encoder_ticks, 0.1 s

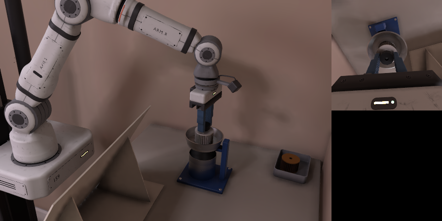R joints -12 26 86 0 66 -157, 617 119 1024, 1 1 -100, -19 -98 -1, 33. Torso joints 442. Base. Camera 846 -726 1499, -35 83 -44, 92 39 1
1912,2346,3032,2050,2804,258,33,442,0,0,2048

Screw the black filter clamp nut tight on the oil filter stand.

1912,2349,3028,2051,2808,251,1,442,0,0,2048
